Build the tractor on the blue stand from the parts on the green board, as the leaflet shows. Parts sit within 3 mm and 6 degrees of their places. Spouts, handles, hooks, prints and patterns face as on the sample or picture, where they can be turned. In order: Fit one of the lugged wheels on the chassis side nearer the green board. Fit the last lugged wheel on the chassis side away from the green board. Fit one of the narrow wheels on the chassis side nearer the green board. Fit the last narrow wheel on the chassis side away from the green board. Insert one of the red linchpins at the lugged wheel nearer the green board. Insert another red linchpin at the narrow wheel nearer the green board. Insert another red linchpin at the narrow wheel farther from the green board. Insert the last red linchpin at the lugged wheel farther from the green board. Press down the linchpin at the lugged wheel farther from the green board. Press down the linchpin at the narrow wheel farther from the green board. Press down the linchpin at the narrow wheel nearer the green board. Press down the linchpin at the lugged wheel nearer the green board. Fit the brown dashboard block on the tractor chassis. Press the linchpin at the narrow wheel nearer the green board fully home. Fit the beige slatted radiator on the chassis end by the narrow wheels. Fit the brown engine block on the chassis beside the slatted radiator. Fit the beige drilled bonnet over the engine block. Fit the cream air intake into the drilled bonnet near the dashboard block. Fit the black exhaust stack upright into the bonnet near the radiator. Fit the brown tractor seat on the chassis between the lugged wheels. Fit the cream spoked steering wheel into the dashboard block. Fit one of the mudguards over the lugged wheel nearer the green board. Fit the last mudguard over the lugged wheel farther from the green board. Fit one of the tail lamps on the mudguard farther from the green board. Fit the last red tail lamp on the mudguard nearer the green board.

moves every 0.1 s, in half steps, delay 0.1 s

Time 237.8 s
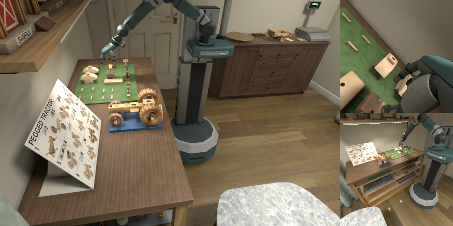C537 R401647591499600505403500478022t515525624i521590626m506534576e499542610

R498506504
hold
hold
hold
Rt500496501i501502500m500501505
Rt500485502i501508500m499509524
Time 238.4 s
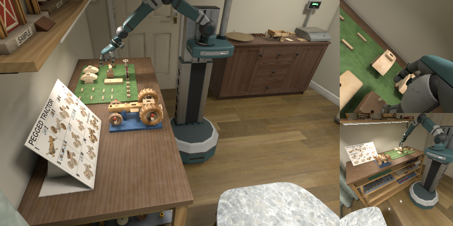C537 R400649592500600503402500481022t515525624i521590626m506534576e497543611

Rt500472500i502510500m499531542
Rt500469498i502513499m501562542
Rt500476497m501561525
Ri501505499
Rm501518499
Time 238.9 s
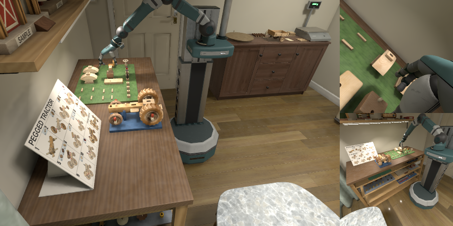C537 R400649592499600503402500481089t515492624i523605625m506589626e497543611

hold
hold
R501514503t500510501i500495501m500494499
R503528504t500517501i500488501m500488500
R503532504i500487501m500488500
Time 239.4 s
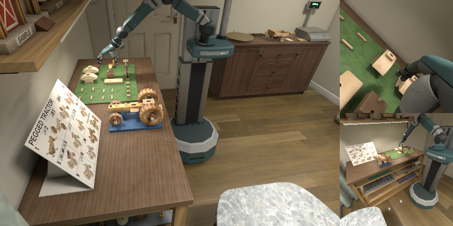C537 R400650592499600503402500481096t515490623i524605625m507605625e497544611

R502526501t500512500i500489500m500487500
R500514500t500506500i500491500m500490500
Rt501513500i500496500m500495500
Rt500501500i500497500m500497500
Ri500498500
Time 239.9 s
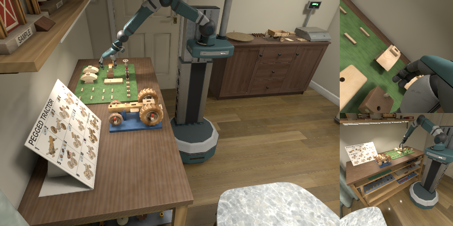C537 R400655592499600503402500481062t515510624i524587626m507587625e495546610

R502502501
R502516501
R500532500
R500538500
R500534500
